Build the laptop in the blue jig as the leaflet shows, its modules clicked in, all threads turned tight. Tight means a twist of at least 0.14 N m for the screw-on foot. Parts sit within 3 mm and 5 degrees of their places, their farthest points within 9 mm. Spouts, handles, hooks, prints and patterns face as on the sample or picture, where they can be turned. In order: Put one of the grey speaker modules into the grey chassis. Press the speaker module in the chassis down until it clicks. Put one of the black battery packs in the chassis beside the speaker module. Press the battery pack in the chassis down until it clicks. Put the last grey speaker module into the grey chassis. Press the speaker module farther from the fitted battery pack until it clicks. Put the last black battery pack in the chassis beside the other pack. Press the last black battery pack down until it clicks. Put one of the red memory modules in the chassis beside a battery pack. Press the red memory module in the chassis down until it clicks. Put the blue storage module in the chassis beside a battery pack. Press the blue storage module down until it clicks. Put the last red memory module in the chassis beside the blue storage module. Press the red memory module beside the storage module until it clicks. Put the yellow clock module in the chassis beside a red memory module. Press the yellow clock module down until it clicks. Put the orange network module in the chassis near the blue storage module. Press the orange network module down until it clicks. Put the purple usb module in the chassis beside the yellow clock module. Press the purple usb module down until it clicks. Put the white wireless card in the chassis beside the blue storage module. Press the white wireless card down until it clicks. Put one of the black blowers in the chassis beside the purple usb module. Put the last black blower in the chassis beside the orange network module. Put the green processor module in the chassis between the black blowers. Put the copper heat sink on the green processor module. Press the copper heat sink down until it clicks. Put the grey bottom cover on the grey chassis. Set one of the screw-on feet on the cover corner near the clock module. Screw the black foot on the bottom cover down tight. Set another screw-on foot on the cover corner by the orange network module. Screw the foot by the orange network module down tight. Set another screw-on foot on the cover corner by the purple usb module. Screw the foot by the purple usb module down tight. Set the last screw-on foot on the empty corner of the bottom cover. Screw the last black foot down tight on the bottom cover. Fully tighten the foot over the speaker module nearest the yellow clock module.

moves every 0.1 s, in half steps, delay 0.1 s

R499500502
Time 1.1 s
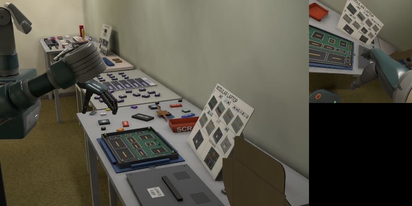C517 R443629636500600500600500493096t515488623i521606624m504606625r487607622l472604602e446568562

R499496502
R499488502e500488500
R497476503e500476500
R497464503e500464500
R496454502e498458499
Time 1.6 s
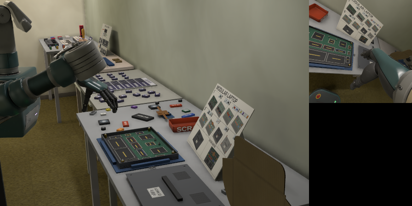C517 R443625636500600500600500493096t515488623i521606624m504606625r487607622l472604602e446564562

R497444500e498452496
R499446502e500454497
R499452502e501454498
R497454503e500454500
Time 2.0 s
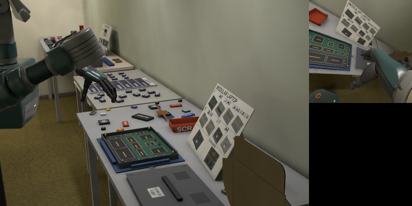C517 R443615636500600500600500493096t515488623i521606624m504606625r487607622l472604602e446554562

R497456503e500456500
R497456503e500458500
R499458502e501460498
R499456502e501458498
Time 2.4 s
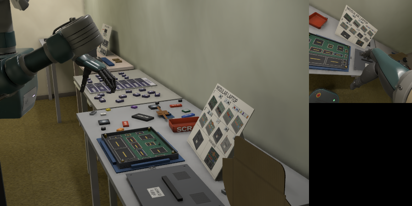C517 R443606636500600500600500493096t515488623i521606624m504606625r487607622l472604602e446545562

R499456502e501456498
R496452502e500454500
R496454502e500454500
R497452503e500454500
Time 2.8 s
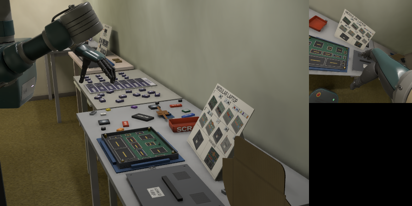C517 R443596636500600500600500493096t515488623i521606624m504606625r487607622l472604602e446535562

R499454502e500454500
R499454502e501454498
R497458503e501456498
R497464503e502462501
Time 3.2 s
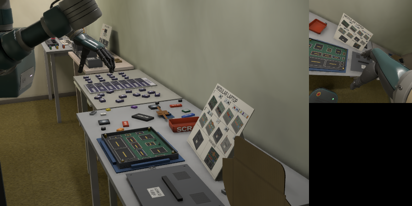C517 R443587636500600500600500493096t515488623i521606624m504606625r487607622l472604602e446526562

R497474503e503470503
hold
hold
hold
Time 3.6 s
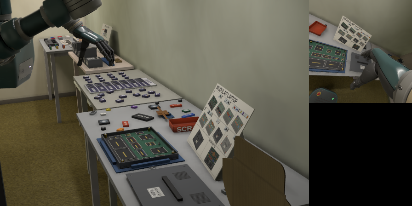C517 R443583636500600500600500493096t515488623i521606624m504606625r487607622l472604602e447522562

hold
hold
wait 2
Ri501500500r500494501l500499500
Ri502500500m501500500r500467498l502482507
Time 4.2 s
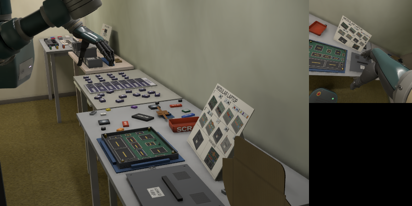C517 R443583636500600500600500493096t515488623i521606624m504606625r487606622l472604602e447522562

Rm502500500r502438474l505451500
Ri502500500m502500500r502444453l507437475
Rr503467451l505454453
Rr502492471l503482460
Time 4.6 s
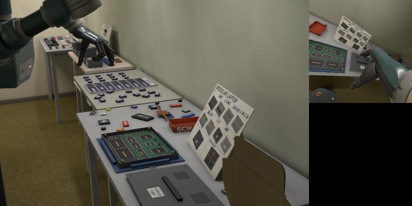C517 R443583636500600500600500493096t515488623i524605624m506606625r490541580l478539582e447522562

Rl500499479
Rl501500496
Rr500501496l501501496 B502500501
B510498505
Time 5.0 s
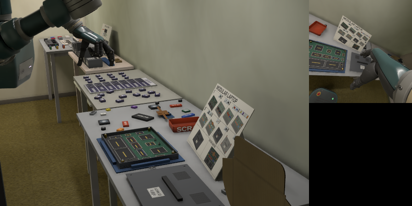C517 R443583636500600500600500493096t515488623i524605624m506606625r490540569l479538562e447522562

Rr500500498l500500499 B522497511
Rr500500499l500500499 B534495518
B543494523
Rl500501500 B548493525
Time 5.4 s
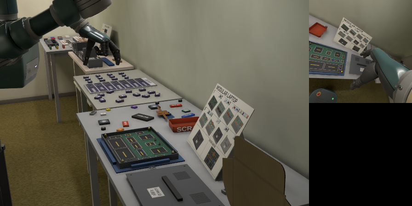C517 R453583638500600500600500497096t515488623i524605624m506606625r490540567l479539559e460522564

B549493525
B545493523
B538494521
B528496516
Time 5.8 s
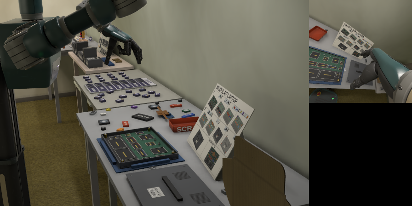C517 R471583640499600500600501504096t515488623i524605624m506606625r490540566l479539560e482522567

B516498509
hold
hold
hold
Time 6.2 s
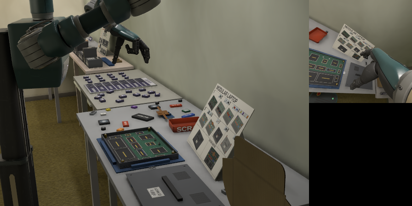C517 R474583641500600500600500506096t515488623i524605624m506606625r490540566l479539560e487522569

hold
hold
hold
hold
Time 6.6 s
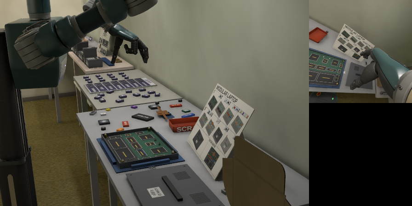C517 R474583641500600500600500506096t515488623i524605624m506606625r490540566l479539560e486522568

hold
hold
hold
R496502502500500503500
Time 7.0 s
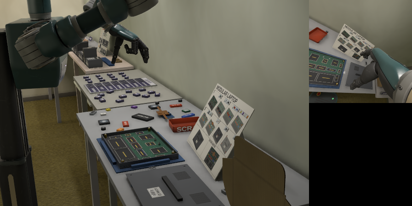C517 R474583641500600500600500506096t515488623i524605624m506606625r490540566l479539560e487522568

R494506501501502508500
R490512500503504518500
R484516500506504525500e506518479
R479518501508506532500e506518474
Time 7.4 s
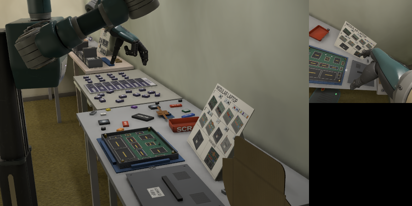C517 R472585641489599502599511504096t515488623i524605624m506606625r490540566l479539560e488525566

R473518501508508538500e508526471
R468516502512510546500e512540463
R462514505516510554500e511546458
R460506509519514559500e509550451
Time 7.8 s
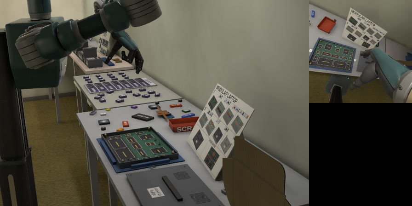C517 R465588642460591512591540500096t515488623i524605624m506606625r490540566l479539560e490531559

R462498513523518567500e506556448
R463484517528522571500e502560443
R471470523531526576500e499564440
R483456525536530580500e493568438
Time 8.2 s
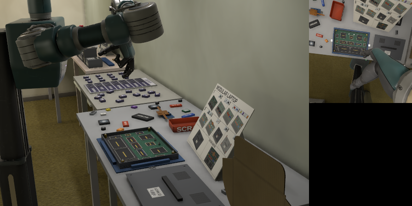C517 R456584645426558534562579499096t515488623i524605624m506606625r490540566l479539560e490543549

R504442527539538583500e488576432
R530430524542544585500
R560426518543552586500e474576430
R596426505545560588500e464566427
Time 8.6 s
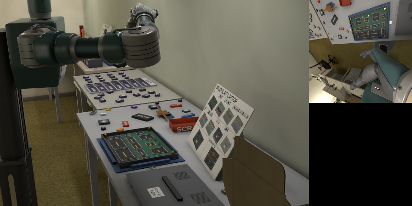C517 R461569651424498565509599514096t515488623i524605624m506606625r490540566l479539560e487558535

R632430489544568589500e455566422
R665448464542574588500e448566425
R695478436539580588500e441564427
R714510403534586589500e433560428
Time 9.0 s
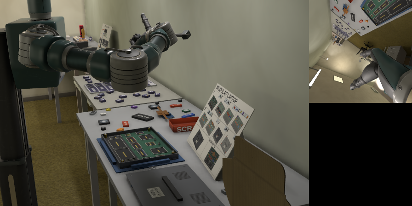C517 R495556646482445582468582548096t515488623i524605624m506606625r490540566l479539560e478570520

R722548368528590589500e426554430
R715588332524592588500e422542432
R693626299518594589500e418534436
R660642295515590587500e426530448
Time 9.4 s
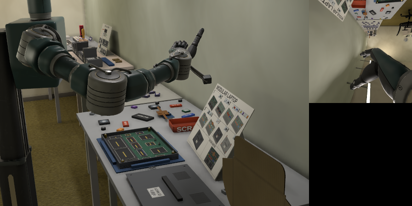C517 R542572613564449557469550581096t515488623i524605624m506606625r490540566l479539560e463578506

R621606363522574582500
R591558448532558575500
R570528502543548571500
R555530508547546569500e528556551
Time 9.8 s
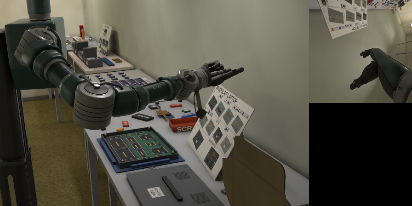C517 R564589593598488513489520597096t515488623i524605624m506606625r490540566l479539560e461586508

R539536503550544569500e524552550
R524540499550542569500e521548550
R513552490548542567500
R506560477547544566500
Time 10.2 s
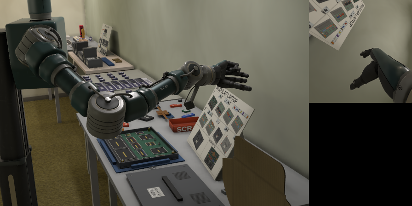C517 R571600591593536488517488598096t515488623i524605624m506606625r490540566l479539560e465596518

R499568460544548566500e501542537
R489570453543546565500e496540533
R481572454541544564500e493536528
R473568460538542559500e494530523
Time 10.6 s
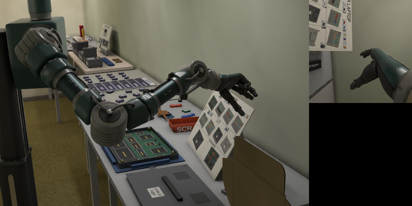C517 R569616582561577480555477580096t515488623i524605624m506606625r490540566l479539560e464604524

R467562468533538555500e492528522
R463554475529532549500e494526521
R462548480526528544500e493522518
R462542487523526539500e493520515
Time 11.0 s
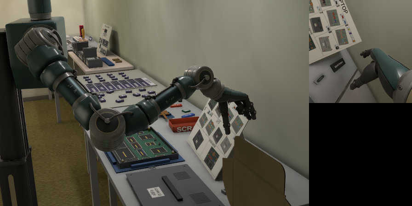C517 R561628576525596489579486560096t515488623i524605624m506606625r490540566l479539560e462610528

R465534490519522534500e494516513
R469526493516516528500e496512512
R477518497511512522500e500508510
R483512499507508516500e499506507
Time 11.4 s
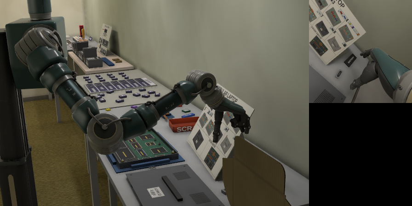C517 R554634574504600498588497548096t515488623i524605624m506606625r490540566l479539560e461613530

R487508500505506509500
hold
hold
hold
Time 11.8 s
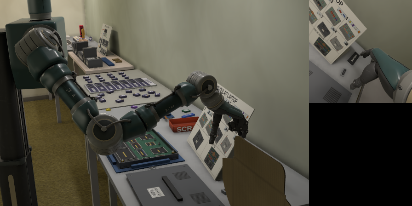C517 R553636574500600501589500546096t515488623i524605624m506606625r490540566l479539560e461613531

hold
R499498502
R497496503
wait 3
R496508502t500505501i500491501m500494500
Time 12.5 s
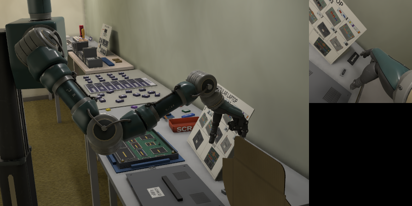C517 R553635574500600500589500546096t515488623i524605624m506606625r490540566l479539560e461613531

R496522502t500511501i500486501m500489500
R496544502t500511501i500486500m500488500
R497562503t500513500i500489500m500488500
R497584503t500511500i500495500m500489500
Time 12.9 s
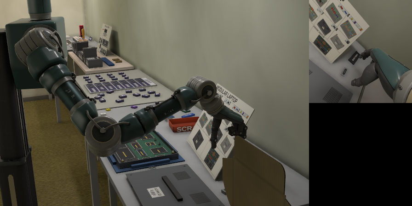C517 R552643574500600500589500546076t515500624i524589625m506593625r490540566l479539560e459616531

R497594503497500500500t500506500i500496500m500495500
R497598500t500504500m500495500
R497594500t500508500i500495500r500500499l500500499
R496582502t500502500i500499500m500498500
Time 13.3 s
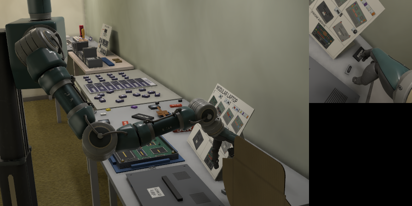C517 R552663574499600499589501546062t515508624i524585625m506586625r490540566l479539560e455620534

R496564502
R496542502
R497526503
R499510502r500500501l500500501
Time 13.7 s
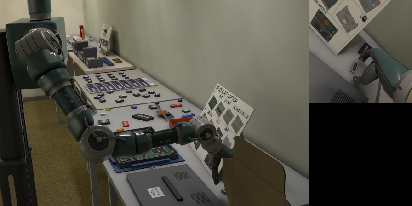C517 R552673574500600500589501546061t515509624i524585625m506585625r490540566l479539559e454622537

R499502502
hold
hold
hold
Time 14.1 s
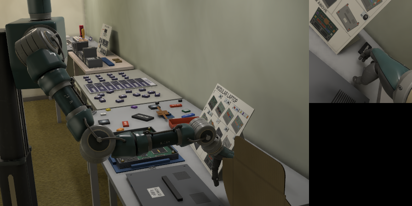C517 R552673574500600499589500546061t515509624i524585625m506585625r490540566l479539560e454623537

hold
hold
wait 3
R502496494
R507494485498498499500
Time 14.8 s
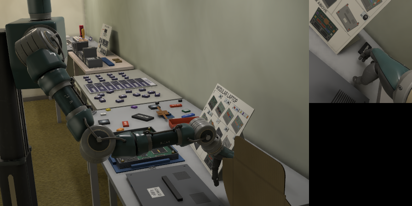C517 R552673574500600499589500546061t515509624i524585625m506585625r490540567l479539560e454622537

R514490470497498497500
R520488459497500497500
R526490449494500498500
R528496443494500498500
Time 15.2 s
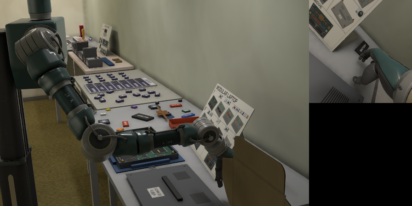C517 R556671567501600498589500546061t515509624i524585625m506585625r490540567l479539560e456620535

R527502445495498496500
R525506450495500496500
R518506465
R512504479
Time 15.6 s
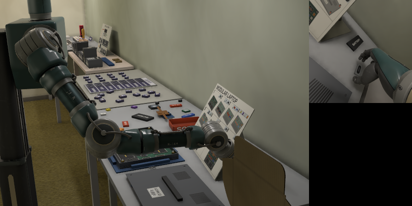C517 R562672556503600494588500547061t515509624i524585625m506585625r490540567l479539560e460616534

R502502491498498499500
R498500499
hold
hold
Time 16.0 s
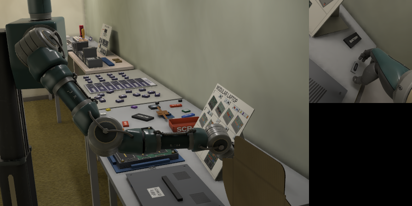C517 R563673554503600493588500548061t515509624i524585625m506585625r490540567l479539560e460616534

hold
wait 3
R502504504
R506512505
R511522506
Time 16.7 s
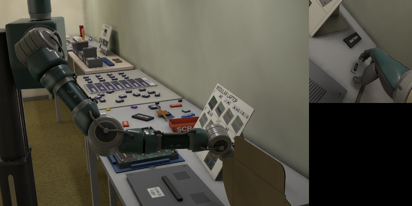C517 R564674554503600494588500547061t515509624i524585625m506585625r490540567l479539560e461616535

R510526503
R505526504
R500520503
R496510502
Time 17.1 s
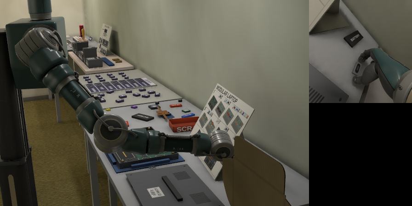C517 R566679555503600494588500547061t515509624i524585625m506585625r490540567l479539560e464616539

hold
hold
R499498502
hold
hold
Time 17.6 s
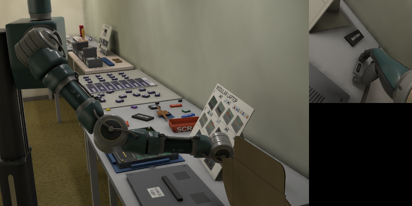C517 R565680555503600493588500547061t515509624i524585625m506585625r490540567l479539560e464616539

R497500503
R497504503
R497508503
R496508502
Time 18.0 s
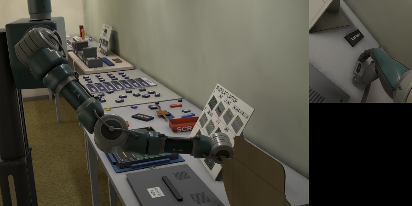C517 R566681555503600493588500547061t515509624i524585625m506585625r490540567l479539560e464616539

R497508500
R497508500
R496498502
hold
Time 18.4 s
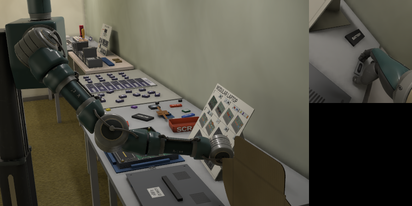C517 R566682555504600494588500547061t515508624i524584625m506585625r490540567l479539560e464616540

hold
hold
R497498500
hold
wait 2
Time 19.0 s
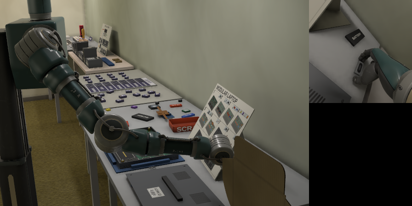C517 R566682555503600494588500547062t515508624i524585625m506585625r490540567l479539560e464616540

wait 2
Rt500505500i500495500m500495500
hold
Rt500505500i500495500m500495500
Rt500504500i500495500m500495500
Rt500504500i500495500m500495500
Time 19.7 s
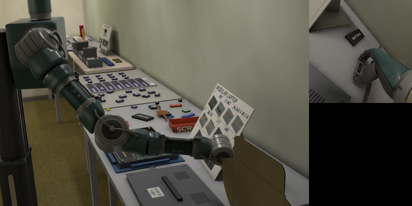C517 R566682555503600494588500547051t515514624i524580625m506580625r490540567l479539560e464616540

Rt500504500i500495500m500495500
Rt500504500i500495500m500495500
Rt500499500i500495500m501500500
Rt500502500i500499500m500499499
Rt500507499i499498500m500497499r500500498l500500498
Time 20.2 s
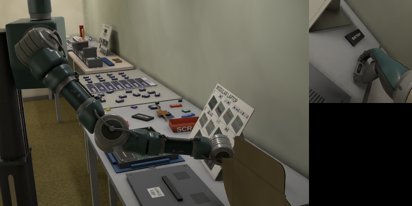C517 R566682555503600494588500547047t515514624i524576625m506576626r490540567l479539560e464616540

Rt500511499i499498500m500495499r500500497l501500497
hold
Ri500496499m500494499r500500497l501501497
Ri500495499r500500497
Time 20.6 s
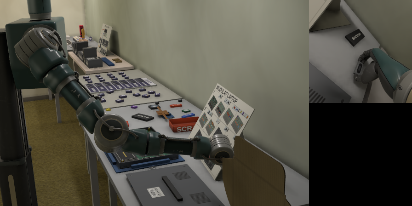C517 R565681555503600494588500547045t515516624i524576626m506576625r490540564l479539557e464616540

Rl500500498
Rt501509499r500500497l500500498
R496500502
Rm500495499r500500497l500501498
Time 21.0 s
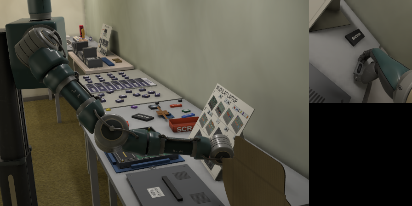C517 R566682555503600494588500547045t515516624i524576625m506576625r491540560l479540554e464616540

hold
R496498502r500501498l500501498
R496488502
R496474502
R495446506r499501499l500501499
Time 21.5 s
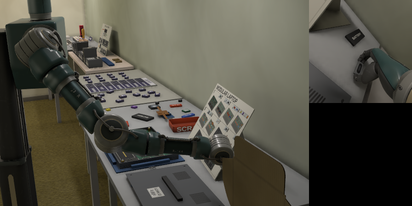C517 R565681555503600493588500547045t515516624i524576625m507576625r491541558l479541552e463616539

R487426513
R462430534500502500500
R435454558500504500500r500501499
R417478574499506502500
